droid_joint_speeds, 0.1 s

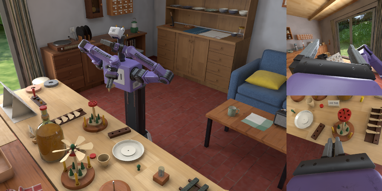R joints 140 2 85 112 67 84 74, 360 142 1021, 66 21 -72, 30 -95 -1, 11. L joints 152 78 86 133 93 14 23, 330 97 1368, 47 -81 34, -78 -57 -27, 94. Torso joints 624. Base. Camera 1541 1428 1852, -69 -55 -47, -62 79 -1

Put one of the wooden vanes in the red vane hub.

[-0.23, 0.30, -0.27, -0.11, -0.11, -0.29, -0.35, 0.92, 0.00, 0.01, 0.01, 0.00, 0.02, 0.00, -0.02, 0.00, 0.000, 0.000, 0.000, 0.00]
